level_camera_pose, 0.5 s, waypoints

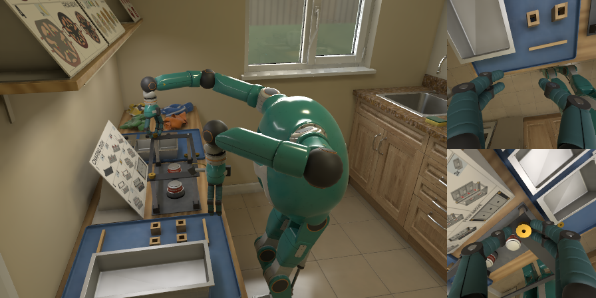R -336 589 1405, 0 100 -1, 46 1 89, 30, tips 0 -24 145, 12 22 146, -12 23 147. L -27 576 811, 0 100 -1, 10 1 100, 57, tips 0 38 145, 12 -37 147, -12 -37 147. Base. Camera 775, -1 43 90, 100 1 0
R416647601500600499546501589030t500500500i500500500m500500500 L493644453500600499510501600057t500500500i500500500m500500500 B500500500

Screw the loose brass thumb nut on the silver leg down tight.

R416647601500600499436501577030 L493644453500600499510501600058i500499500
